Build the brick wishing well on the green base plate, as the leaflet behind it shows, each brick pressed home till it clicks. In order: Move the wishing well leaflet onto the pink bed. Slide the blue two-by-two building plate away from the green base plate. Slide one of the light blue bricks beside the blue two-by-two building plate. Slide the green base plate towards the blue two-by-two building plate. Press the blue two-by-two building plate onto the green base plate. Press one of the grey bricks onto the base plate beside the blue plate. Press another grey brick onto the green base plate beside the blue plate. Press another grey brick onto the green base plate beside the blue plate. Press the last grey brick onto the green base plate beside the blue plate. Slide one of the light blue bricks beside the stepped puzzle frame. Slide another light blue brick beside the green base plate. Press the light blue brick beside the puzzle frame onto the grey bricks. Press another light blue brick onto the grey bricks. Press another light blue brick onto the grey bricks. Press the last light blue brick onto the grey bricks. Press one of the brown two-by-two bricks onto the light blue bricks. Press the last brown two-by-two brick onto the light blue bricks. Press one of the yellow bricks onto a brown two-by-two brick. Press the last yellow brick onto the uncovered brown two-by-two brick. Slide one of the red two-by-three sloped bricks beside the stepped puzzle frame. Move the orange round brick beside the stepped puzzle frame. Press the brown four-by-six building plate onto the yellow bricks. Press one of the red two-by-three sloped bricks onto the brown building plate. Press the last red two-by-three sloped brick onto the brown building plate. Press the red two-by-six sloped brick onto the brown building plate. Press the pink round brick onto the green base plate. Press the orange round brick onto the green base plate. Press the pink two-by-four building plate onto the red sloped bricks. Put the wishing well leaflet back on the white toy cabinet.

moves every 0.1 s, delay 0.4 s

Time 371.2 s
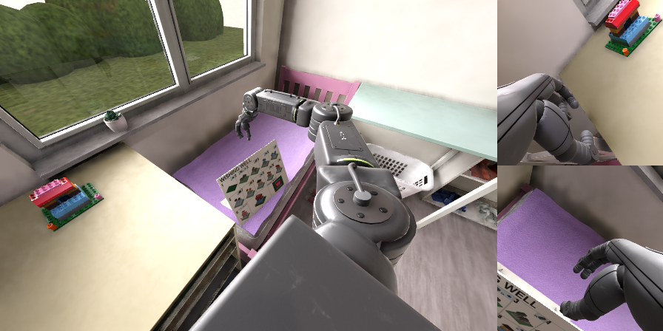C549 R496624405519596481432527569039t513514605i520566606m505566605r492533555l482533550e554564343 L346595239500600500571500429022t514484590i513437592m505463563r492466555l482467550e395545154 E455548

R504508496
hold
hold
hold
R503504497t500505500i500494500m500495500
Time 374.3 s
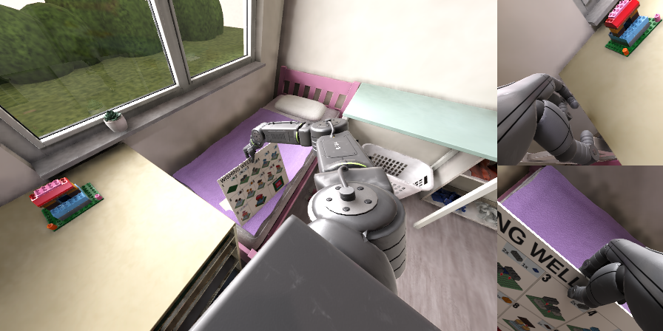C549 R504654398518597481432526569000t512532605i520544606m506544604r492534550l482533545e557573340 L346595239500600500571500429022t514484590i513437592m505463563r492466555l482467550e395545154 E455548

R531483469509500510500
R526477474507500509500
R518468480505499507500
R510459488
R504454494
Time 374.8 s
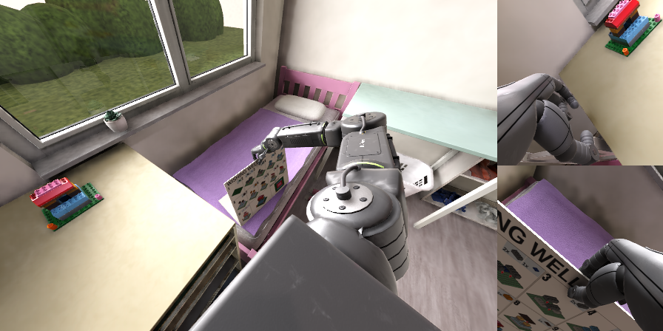C549 R512649390509599493430511571000t512533604i520543606m506544604r492535548l482534544e574565334 L346595239500600500571500429022t514484590i513437592m505463563r492466555l482467550e395545154 E455548

R501453497
R500454499t504519492i498492496m499493496r500501499l500501499
R501454499
R501454499e510493490
R501454499i498493497m498490495r500501500
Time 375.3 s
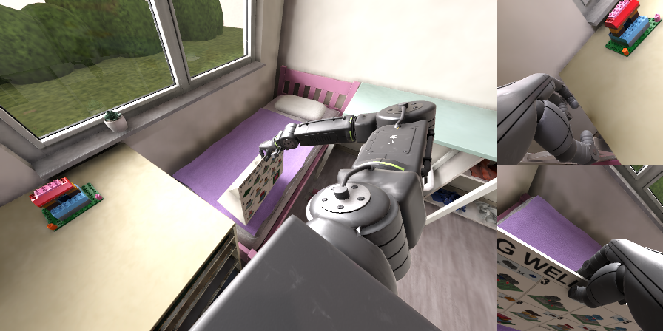C549 R519634383500600500429500571000t511533604i520542605m506545605r492535548l482534544e586554326 L346595239500600500571500429022t514484590i513437592m505463563r492466555l482467550e394545154 E455548

R500454499
R500454499
R500455499
R500459499t504518492i497491496m499492496
R501465498
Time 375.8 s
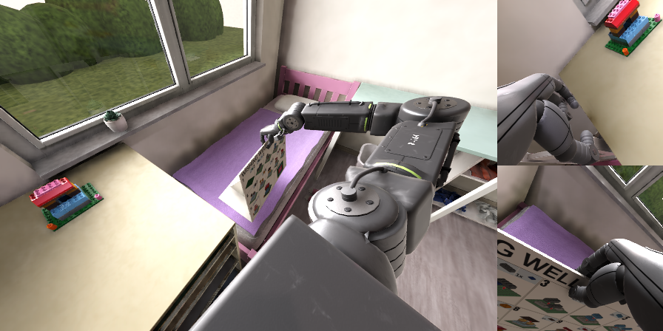C549 R519614382500600500429500571000t511533604i520542605m506546605r492536547l482535543e591549321 L346595239500600500571500429022t514484590i513437592m505463563r492466555l482467550e394545154 E455548

R501477498
R501488499
hold
hold
hold
